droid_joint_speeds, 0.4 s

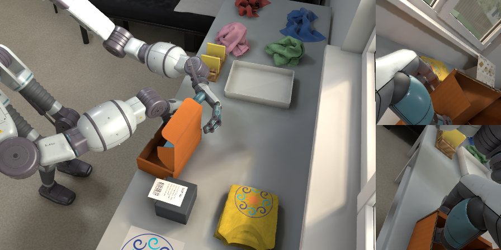R joints 77 32 -68 95 63 -53 -24, 727 19 762, 17 -4 -99, 27 96 1, 4, tips 21 43 153, 29 66 154, 6 70 154. L joints 57 16 -24 78 83 -49 18, 834 -33 868, -16 -93 -34, -99 17 0, 55, tips 22 -19 153, 29 -95 154, 6 -94 154. Torso joints 447. Base. Camera 1067 -850 1830, -21 63 -75, 95 32 0

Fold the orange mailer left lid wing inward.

[0.00, 0.00, 0.00, 0.00, 0.00, 0.00, 0.00, 1.00, 0.000, 0.000, 0.000, 0.000, 0.000, 0.000, 0.000, 0.000, 0.000, -0.01, 0.01, 0.00, 0.02, 0.00, 0.00, 0.01, 0.60, -0.004, 0.003, 0.000, 0.000, 0.020, 0.000, 0.000, 0.021, 0.000, 0.000, 0.000, 0.000, 0.000]
